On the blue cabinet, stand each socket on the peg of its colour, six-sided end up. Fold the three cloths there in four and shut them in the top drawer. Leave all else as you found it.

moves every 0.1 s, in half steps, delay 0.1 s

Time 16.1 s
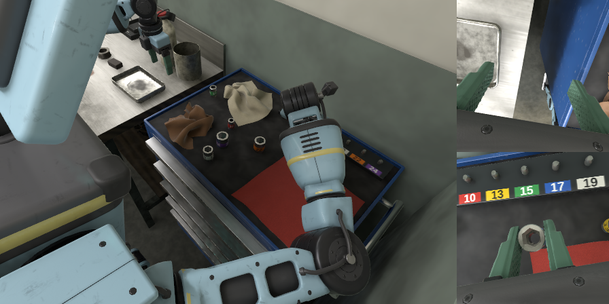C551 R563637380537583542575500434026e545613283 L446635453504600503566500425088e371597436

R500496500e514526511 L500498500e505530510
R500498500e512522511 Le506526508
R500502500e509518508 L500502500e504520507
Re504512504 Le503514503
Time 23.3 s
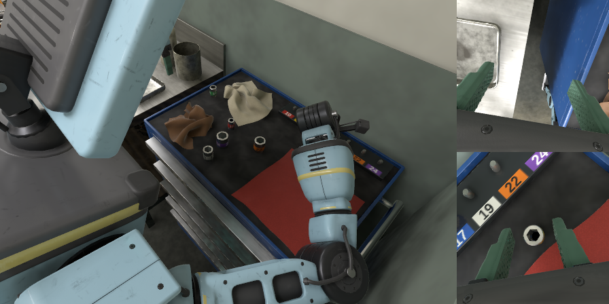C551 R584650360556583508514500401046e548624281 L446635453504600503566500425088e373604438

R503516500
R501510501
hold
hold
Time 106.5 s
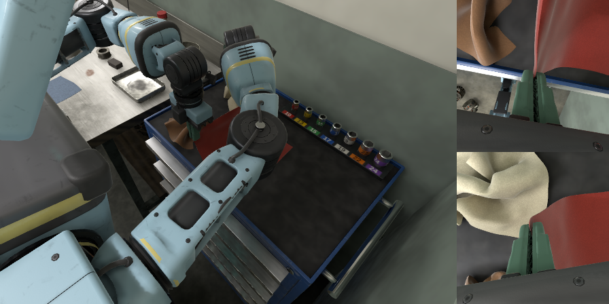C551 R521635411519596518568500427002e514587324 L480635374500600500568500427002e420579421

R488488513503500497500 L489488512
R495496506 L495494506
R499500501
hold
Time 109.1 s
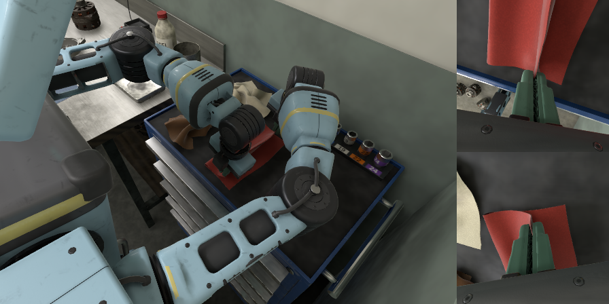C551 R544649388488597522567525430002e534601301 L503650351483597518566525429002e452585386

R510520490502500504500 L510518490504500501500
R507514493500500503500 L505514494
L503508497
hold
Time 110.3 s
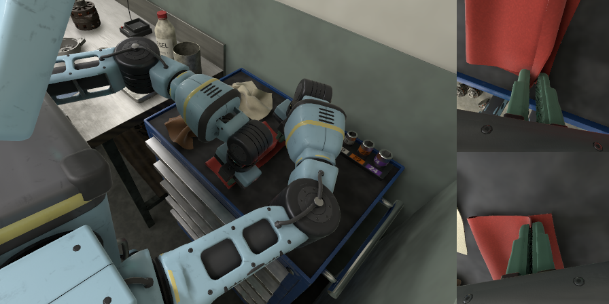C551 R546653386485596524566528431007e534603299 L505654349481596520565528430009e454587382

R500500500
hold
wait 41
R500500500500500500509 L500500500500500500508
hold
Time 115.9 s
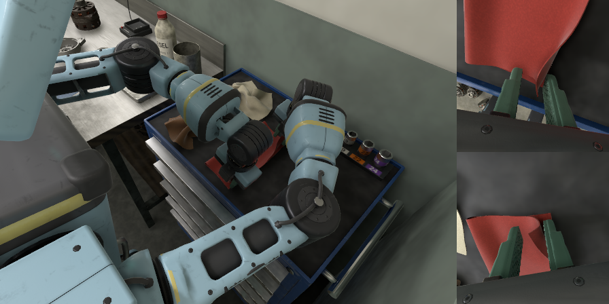C551 R547653386486596522567526430026e534602299 L505654348483597519566526429026e454587383

R515504484487502488500 L514504485487500488500
R518502481484500485500 L518500478484500485500
R521498478481500482500 L520498475481500482500
R522490477483500484500 L518490481483502484500
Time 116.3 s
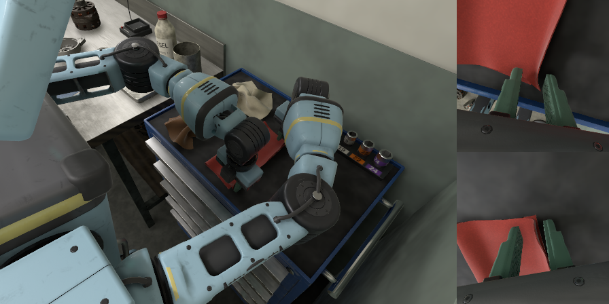C551 R550654382496599512568511428026e533600301 L509655344492599508568511427026e452589386

R519476477487496488500e504472501 L510476490487506488500
R516450477493488493500 L495450511494512492500
R513430477497482497500 L481430529500518494503e476454540
R509440481499476499500 L476442538503524494500
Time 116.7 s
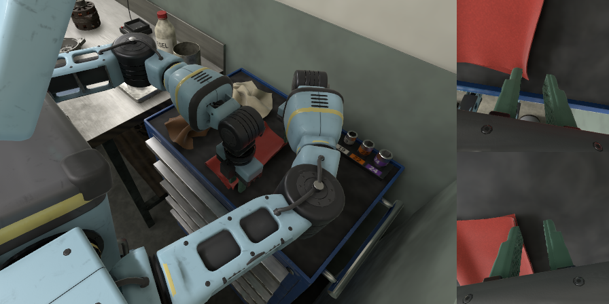C551 R554648377503600504572500430026e535595300 L510649344501600501564500423026e450587391

R505460489500472500504 L477462539503528494500
R507474493499470501500 L479474543501530496500
R508474494499470501506 L480474547501530496503
R507476496500472500500 L479478552503528494500
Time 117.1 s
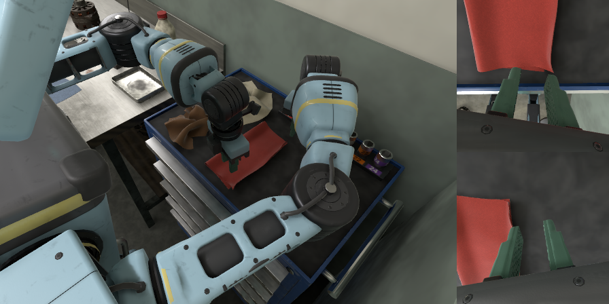C551 R556637374502600504586500449026e537589298 L504638354506600502545499411032e441580403

R505478494500472500508 L479480554503528494500
R504482493499470501500 L481480556503530494500
R505484494497470500500 L483482556500530494504
R506486497499470499500 L486486556500528494500e457492537
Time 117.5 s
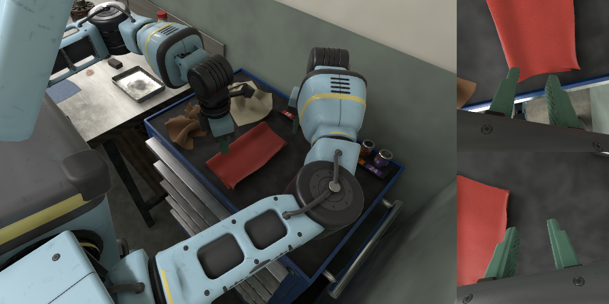C551 R557632373501600504595500469034e537587297 L500633366512599501523499403036e431579413

R503488497500470500504 L489490556501528496500
R503490497500472500500 L493490551503530494500
R503490497500472500500 L496490548503530494504
R501494499500470500500e499490501 L499494545503528494500
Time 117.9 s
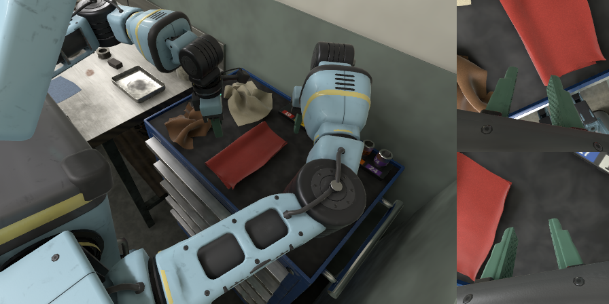C551 R558630372501600504600500491038e537586297 L498631378517599499501499400040e423578419

R501498499499470501500 L504498542501528493500
R500500500497472500500 L508498538500530494500
R499504501499472499500 L510502536498530496500
R500500503500470500500 L512500534498530496500
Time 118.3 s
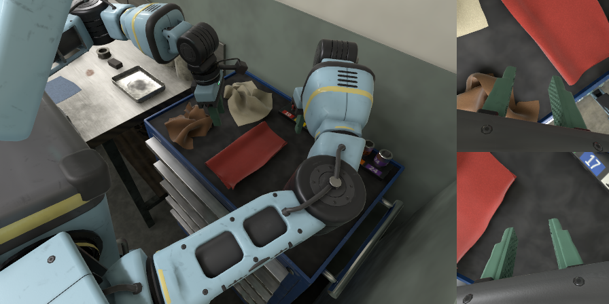C551 R558629372500600502599500514038e536585298 L499630387520598495478500402040e418581422

R499500501500470500500 L514500535498530496500
R496502504499470499500 L517500535498528496500
R495502506499470499500 L518502536497528497500
R495502506499472499500 L521502536498530496500
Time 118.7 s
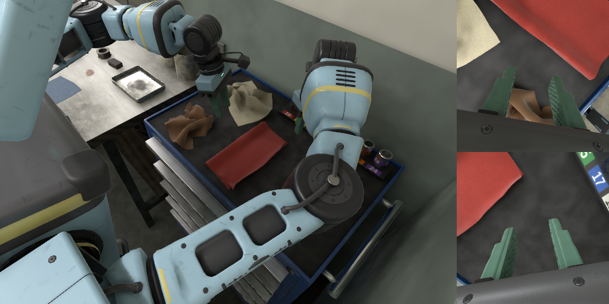C551 R557629373500600502593500537038e536585299 L502630395521597489457499410040e417583423

R495504506499472499500 L522504535498530496500
R493506507500472500500 L524504533498530496500
R493506507499472501500 L525506532498528496500
R493506507499476499500 L525506526498524496500
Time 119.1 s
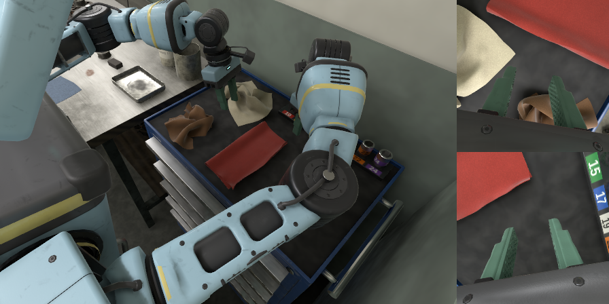C551 R556630374500600501584499554038e535586300 L506631402521596483440499420040e419585422

R493506507499480499500 L520506522500520497500
R496506504500486500500 L516504515500514497500
R497504503500490500500 L512504511499510499500
hold
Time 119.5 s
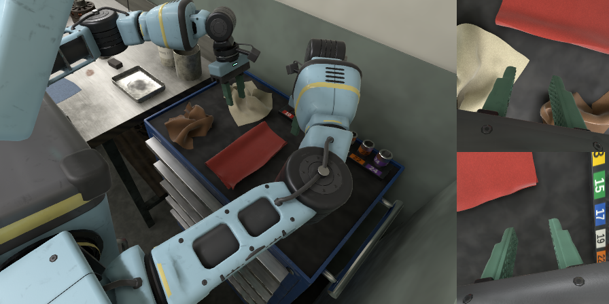C551 R555632375500600500574500567038e534586302 L511632407520596479428500431040e424587419

hold
R500500500500500500500
hold
R499500501 L503500500
R495506506 L511506497e510496495
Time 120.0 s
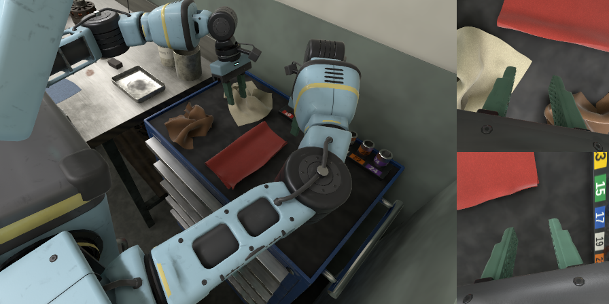C551 R555632376500600500573500568038e534586302 L511633407520596478427500432040e424587419

R491514513499500501500e495500511 L524512492499500499500e519500488
R485524519e486502520 L538520489494500497500e533510476
R481530526499500501500 L549524483493500496500
R477542528497500503500 L556534481493500496500
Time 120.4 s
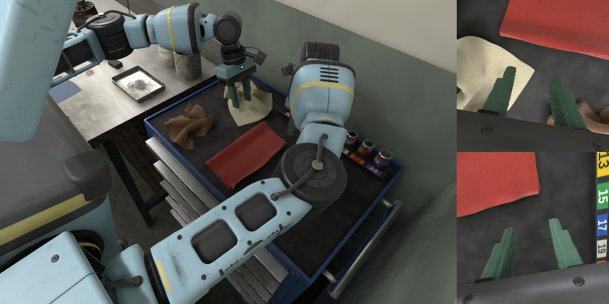C551 R552635379499600499573501568038e531587307 L518636405521595475427499432040e431589414

R477550528497500503500 L557544480491500497500
R482550522497500503500 L553542481490500496500
R486550515 L543544483490500496500
R492550509499500501500 L531548488494498497500
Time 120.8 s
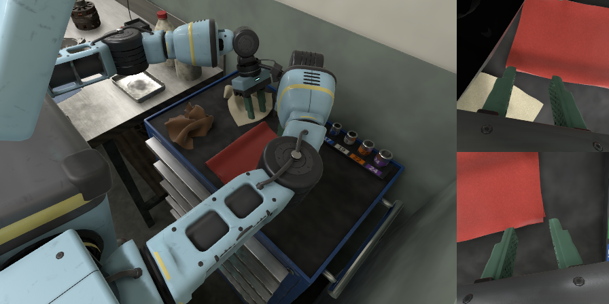C551 R548646384497600497573505568038e526593313 L529645401523592469426495433040e443594401

R496544504 L521548492
R499534501 L511538497
R499522501 L504530498
R499514501 L501520501
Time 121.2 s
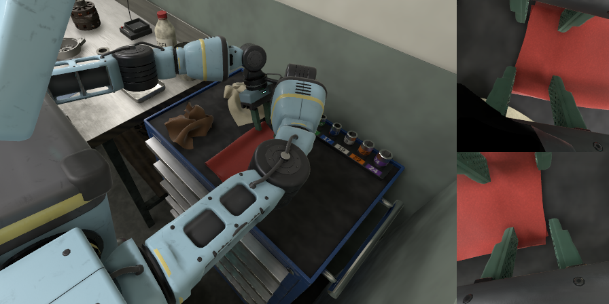C551 R547655385496600496573505568038e524597314 L533654399524591467427495432040e447598395

R499510501 L500512500
R500506500
L500504500
hold
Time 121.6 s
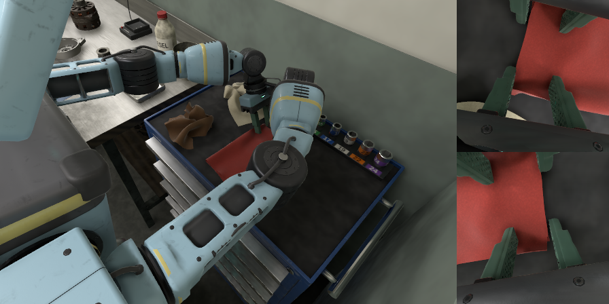C551 R546656385497600496573505568038e523597315 L533656399524591468427495432040e447599394

hold
R500506500 L500506500
R500506500500500500497 L500506500500500500494
hold
L500506500499500501500
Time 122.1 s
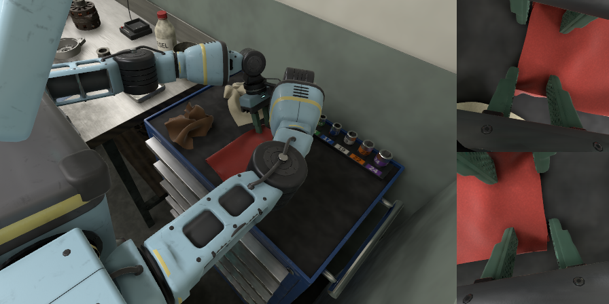C551 R546656385497600496573505568035e523597315 L533656399525591468427496432034e447599395

R501506501500500500497
hold
hold
R503506500500500500496 L499506499499500501495
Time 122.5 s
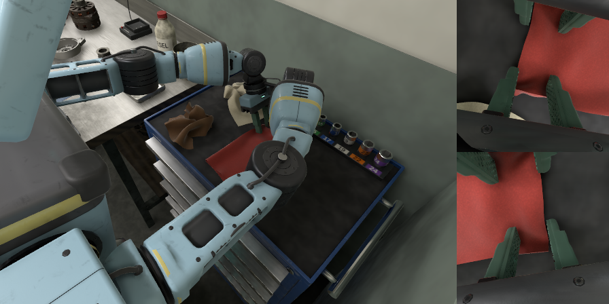C551 R546656385497600496573505568033e523597315 L533656399525591468427496432034e447599394

hold
hold
hold
hold
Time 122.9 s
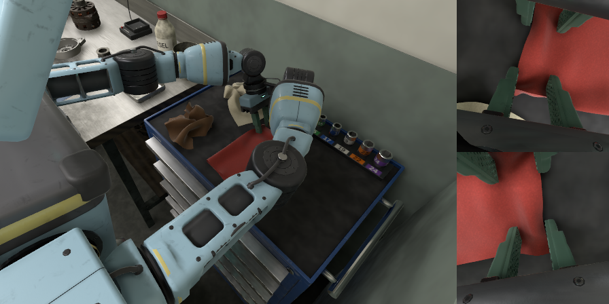C551 R546656385497600496573505568029e523597315 L533656399525591467427496432034e447599395

hold
hold
hold
R503506500500502500494 L500506500499500501494
hold
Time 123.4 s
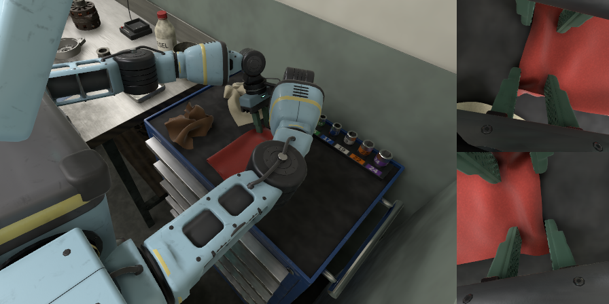C551 R546656385496600496573505568026e523597315 L533656399525591467427495432024e447599394

hold
hold
R503506500501500499494 L499506499501502501496
hold
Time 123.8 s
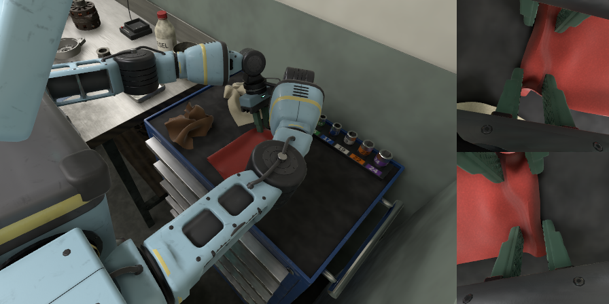C551 R546656385497600496573505568019e524597315 L533656399525591467427496432020e447599394

L500506500499500501500
hold
R503506500500500500495 L500506500500500500494
hold
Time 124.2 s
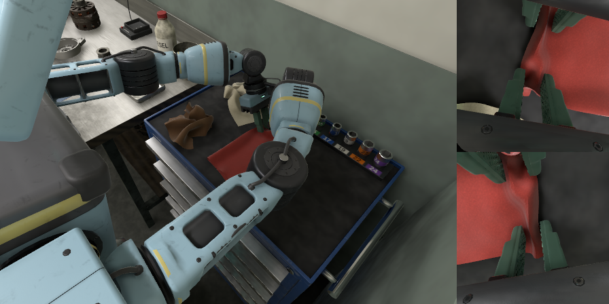C551 R546656385497600497573505568014e524597314 L533656399525591467426496432014e447599394

hold
L499504501500500503500
R503506500500500500495 L499504501500500503495
hold
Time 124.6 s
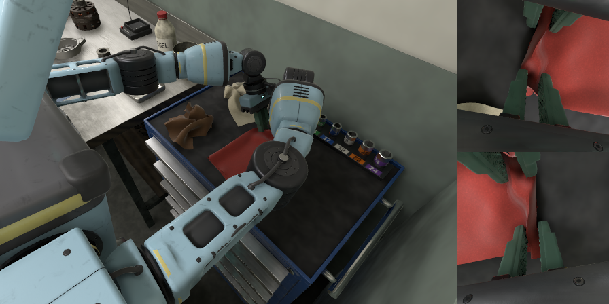C551 R546656385497600497573505568011e524597314 L533656399524591467427495432010e447599394

hold
hold
R503506500500500500496 L501504501500500500497
hold
hold
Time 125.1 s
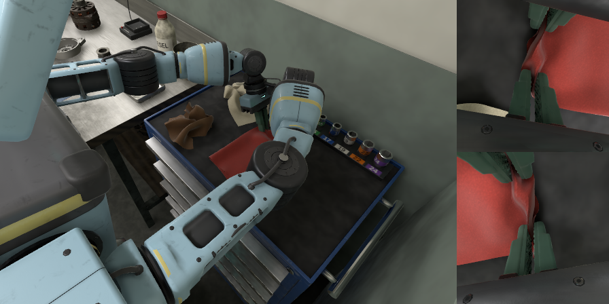C551 R546656385496600497573505568005e524597315 L533656399524591467427495432007e447599394

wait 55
R501502499 L499500501
R500496497 L497494500
R498484496 L496482499
R497474494500500500495 L493474496
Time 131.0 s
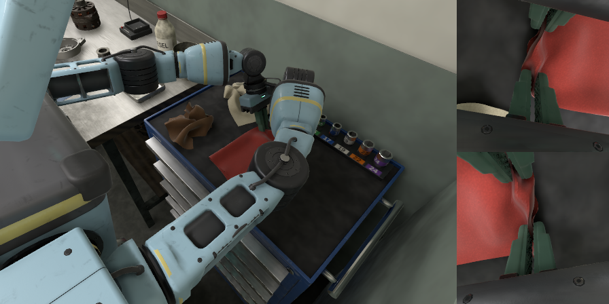C551 R546655385496600497573505568004e525597313 L533655399524591467427495432005e446598396

R496472493 L493474496
R496474496 L496474496
R497480497 L497478497
R497488497 L497486497
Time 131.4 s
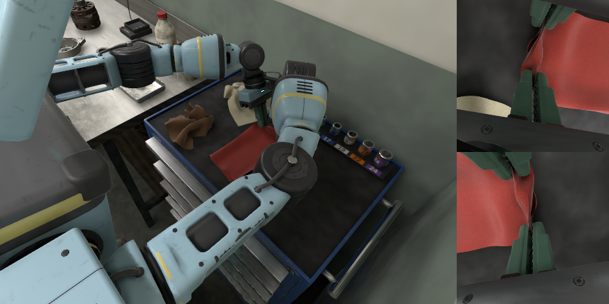C551 R545649384497600497573504568003e527594312 L532649398525591467427495432004e443596400

R499494499
hold
R500502500
hold
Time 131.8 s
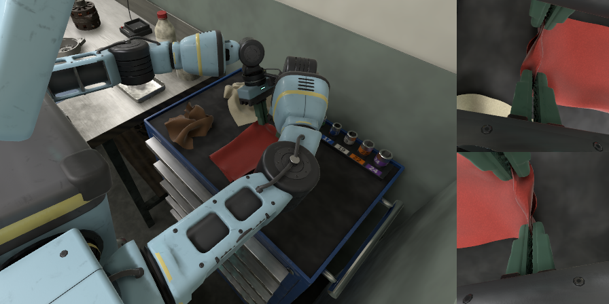C551 R545648384496600497573505568003e527594311 L532648398524591467427495432004e443596400

hold
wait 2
R501502499
hold
R500502500
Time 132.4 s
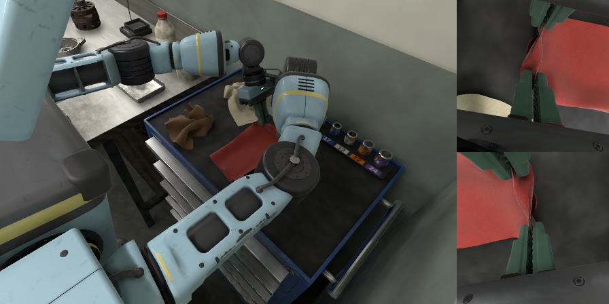C551 R545648384496600497573505568003e527594311 L532648398524591467426495432004e443596400

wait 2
R497494497e504490496 L499494499e495490509
R494488495 L496488496
R491478492501500499500 L490478493501500499500
R488472489503500497500 L487474491503500497500
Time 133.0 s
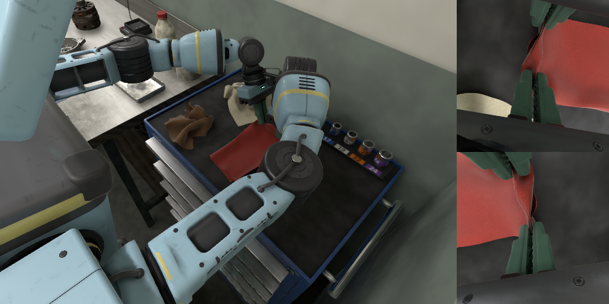C551 R544646383497600497573504568003e529592309 L531646397524591467427495432004e441594403

R484468485503500497500 L484468488503500497500
R480468481503500497500 L481468482503500497500
R477472478503500497500 L477470481504500496500
R475476477503500497500 L474476478504500496500
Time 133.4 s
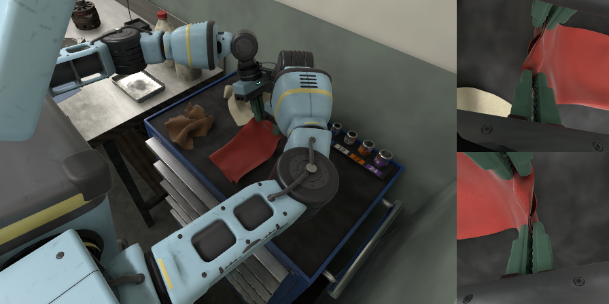C551 R541639380500600500573500568003e534590303 L528639394527591470427499432004e435592410

R471480475503500497500 L471480475503500497500
R468482473503500497500 L471482475503500497500
R468486470503500497500 L469484474504500496500
R468488470504500496500e515492470 L467488474504500496500e471488522
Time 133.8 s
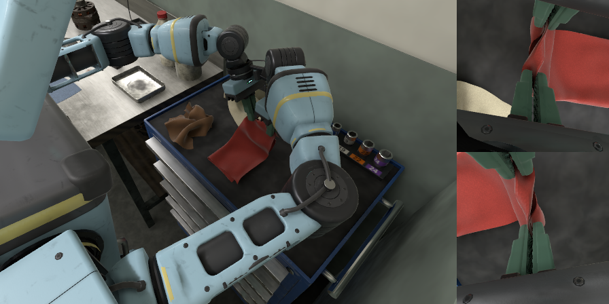C551 R534635374503600503573496568003e538590296 L521634389530591472427504432004e428590416

R471492473 L468492476503500497500e475488518
R474494475501500499500 L474494478501500499500
R480502481500500497500 L481500485501500499500
R487500488 L487500491
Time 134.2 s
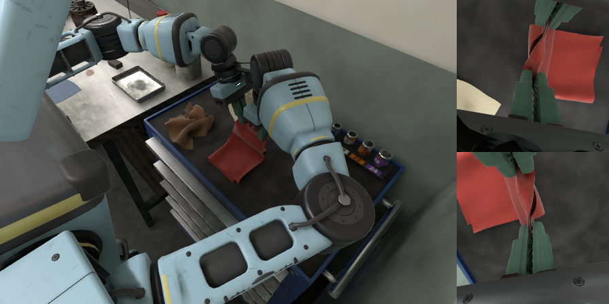C551 R527633368505600505573493568003e540589291 L515633383533591474427507432004e423589419

hold
R500500497
hold
hold
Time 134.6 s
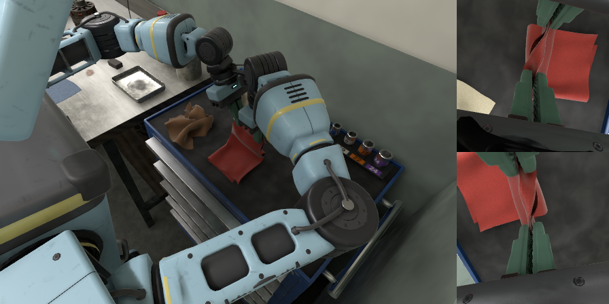C551 R526633367506600505573492568003e540589290 L514633382533591475427508432004e423589420

L499500501
hold
R497502497501500499500 L496502499503500500500
R493506493503500497500 L493506496504500498500
R488510489504500496500 L487510493504500496500
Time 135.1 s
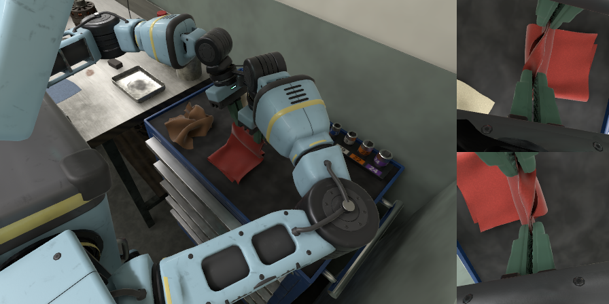C551 R525633367507600506573491567003e540589290 L513633382534591476427509432004e422589420

R484512488504500496500 L483514489504500496500
R480516484505500494500 L477516487505500494500
R478520479507500493500 L474520484507500493500
R478522479507500493500 L475522482508500491500
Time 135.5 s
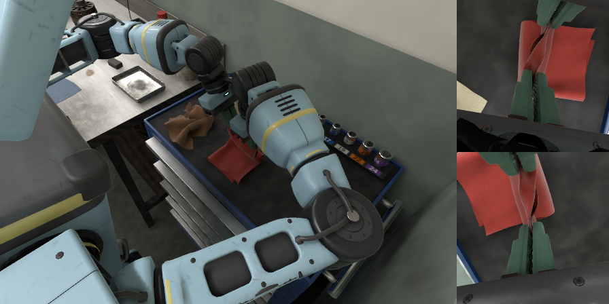C551 R521637364511599511573484567003e542591286 L509637379538590479427515433004e418591422

R478524479505500491500 L475524482508500491500
R478526482505500491500 L474526484507500493500
R480528481505500491500 L475528485508500494500e487504507
R480528481507500493500 L478526485508498494500
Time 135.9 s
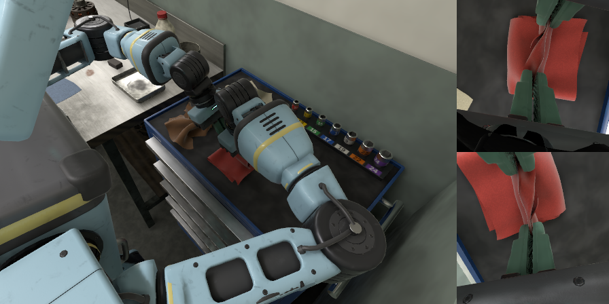C551 R517642360516597515572478566003e542594284 L504641375543589484428522434004e415592424

R481528482507500493500 L478528485507498493500
R484528482505500491500 L478530485507500493500
R484530482504500493500e501510493 L480530486505500494500
R487526485505500494500 L483526489506500497500
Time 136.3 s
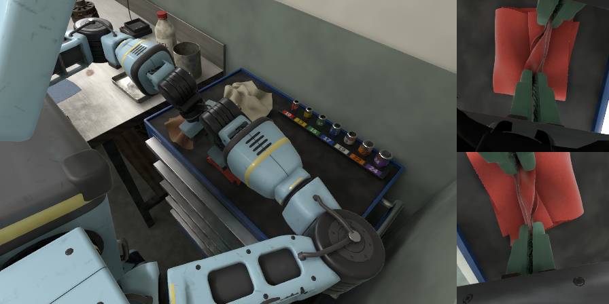C551 R512649356522595521570470565003e543598281 L499648371548587488430530435004e413596425

R490522488504500496500 L487522491506500497500
R493518490501500496500 L491516495506500497500
R497514494501500496500 L491512497
R499506499 L494508500501498499500
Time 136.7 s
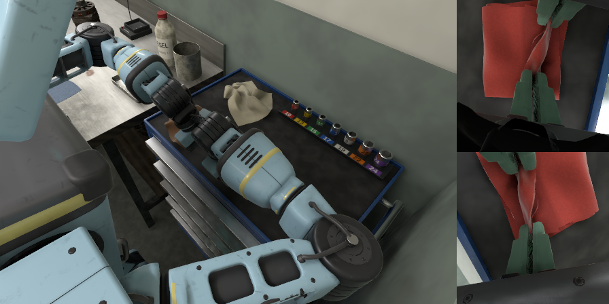C551 R510652354525594523569466564003e543600280 L497652369550586491430534437005e412598425

L499504501
hold
hold
R501500499500500500510 L499500501501500501505
R501500499500500500507
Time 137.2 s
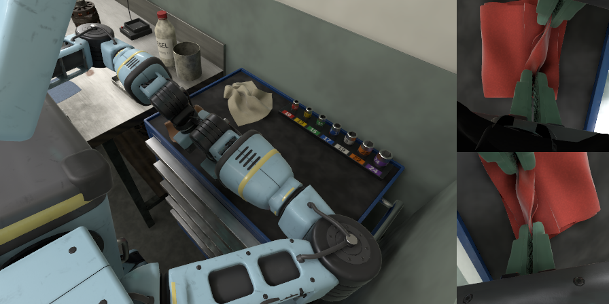C551 R510653354525594524569466564004e543600280 L497652369551586491431534436005e412599425

hold
R500500503500500500497
hold
R500500500500500500504
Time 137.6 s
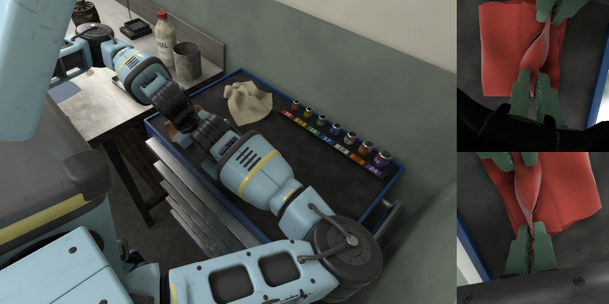C551 R510653354525594523569466564005e543600280 L497652369551586492431534436009e412598425

R500500500500500500513 L500500500500500500509
hold
R500500500
hold
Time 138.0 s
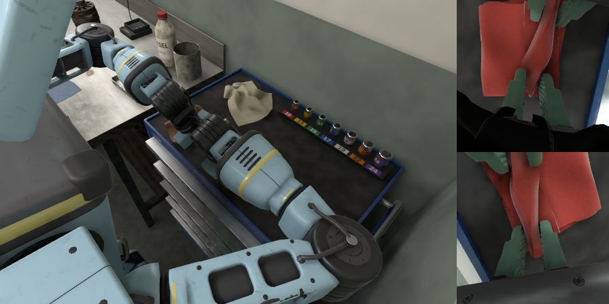C551 R510653354525594523569466564018e543600280 L497652369551586492431534436018e412598425

R500500500500500500509 L500500500500500500510
hold
hold
hold
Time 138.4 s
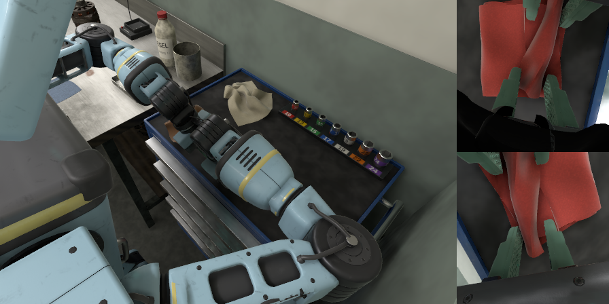C551 R510653354525594523569466564027e543600280 L497652369551586492431534436028e412598425

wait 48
R497500497497500503500 L497500497497500503500
R493500493495500506500 L494502495495500506500
R488502489492500509500 L490502490492500509500
R485502486489500512500 L487502488489500512500
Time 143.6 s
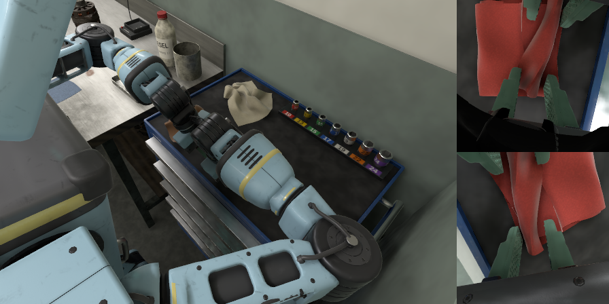C551 R508653353521596520570471565027e543600280 L495653368547587488430529435028e412598425

R483502484485500516500 L483502484485500516500
R480500481482500519500 L480502481482500519500
R478496479482500519500 L480496481484500517500
R481486482484500517500 L480490484485500516500e501490501
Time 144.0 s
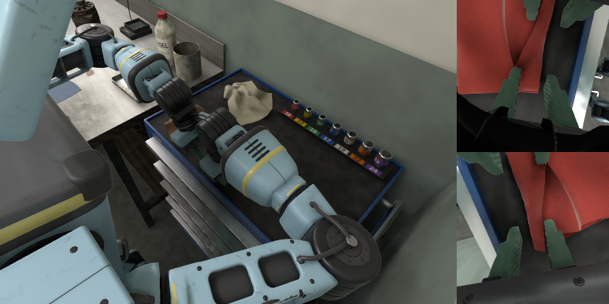C551 R505653349510599510573486567027e542600281 L492653364537590479427514433028e412599425

R496464493488500513500 L484472496489500514500
R511440505492500509500 L489454514493500510500
R523432513496502504500 L488440530495498506500
R532438519499508504504e502462504 L484438540496494507503
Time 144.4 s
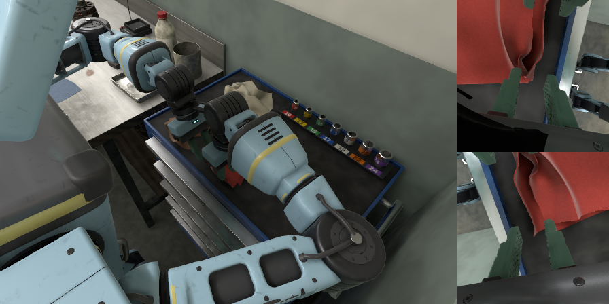C551 R506642349501600501574498568027e543595282 L488643366529591472427502431028e410593427

R539446523502512504500 L482444546499486507500
R546454524503514503506 L482450549503480506503
R555460527504516504500 L478456553504478507500
R562462528504516504503 L475458556504478507503
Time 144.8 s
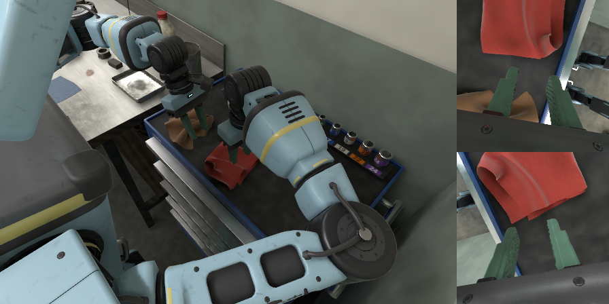C551 R514632354498600503579500561034e543590282 L484633376528593475435499424034e405588429

R567468530506516503500 L471464560506478505500
R570476530506516503500 L469468562506478505500e455472510
R566484529504514501500 L471474558503480506500e461476507
R559490525504510501500 L476480549503484506503e465484505
